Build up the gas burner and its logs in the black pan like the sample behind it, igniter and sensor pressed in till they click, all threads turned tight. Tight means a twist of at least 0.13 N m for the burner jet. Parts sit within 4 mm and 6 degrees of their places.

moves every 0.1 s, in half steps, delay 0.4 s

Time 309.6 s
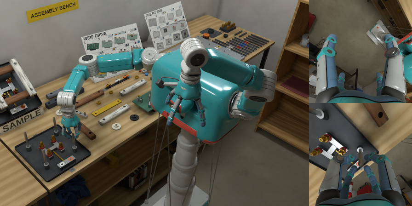C539 R422778536503600501573499431029t500479623i521500623m500521623r479500623e433726607 L537668451499600500427499568126t500573623i573500623m500427623r427500623e599650468

R477506623500476500500
R477510621498476499500
R477510623499476502500
R475510622499476502500
R476510620500476500500
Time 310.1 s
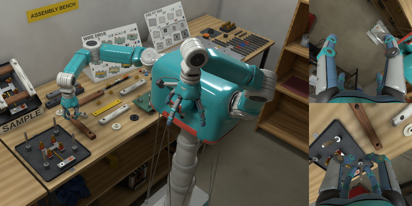C539 R416772562502600501583499445029t500479623i521500623m500521623r479500623e435717631 L537668451499600500427499568126t500573623i573500623m500427623r427500623e599650468

R476510620500476500500
R477512621500476500500
R477512623500476500500
R475510622500476500500
R476510620499474502500
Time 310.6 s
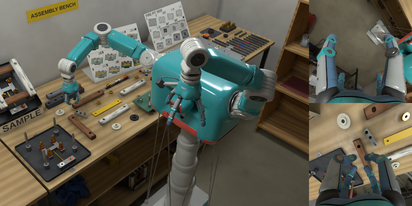C539 R409775595501600500594499465029t500479623i521500623m500521623r479500623e446704654 L537668451499600500427499568126t500573623i573500623m500427623r427500623e599650468

R476510619499476502500
R480508611500478500500
R483508599500480500500
R486506572500484500500
R491502546502490501500
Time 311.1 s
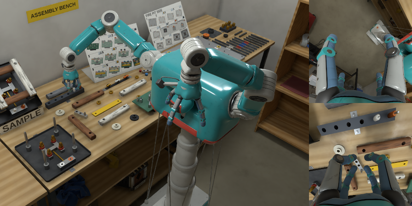C539 R402779629501600500599499488029t500479623i521500623m500521623r479500623e456690661 L537668451499600500427499568126t500573623i573500623m500427623r427500623e599650468

R497500523502494501500
hold
hold
hold
hold
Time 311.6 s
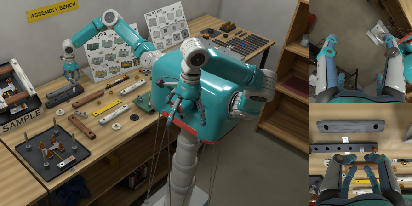C539 R397781652500600500600500503029t500479623i521500623m500521623r479500623e458689662 L537668451499600500427499568126t500573623i573500623m500427623r427500623e599650468

hold
R500500500
hold
hold
R500500500
